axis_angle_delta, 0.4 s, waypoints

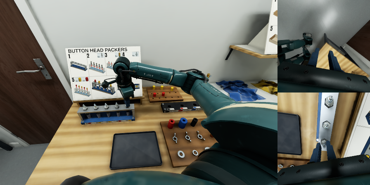R 466 -183 116, 0 -2 -100, 99 -10 0, 17. L 330 330 238, 1 1 -100, 100 0 1, 29. Base. Head -30 39. Camera 103 -43 497, 67 -39 -63, -51 -86 0

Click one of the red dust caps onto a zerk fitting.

right position: -0.4 -1.6 2.9; rotation: 0.05 0.04 1.00 1.0; gripper: 2.6
left position: 0.0 0.0 0.0
base: 0.0 0.0 0.0
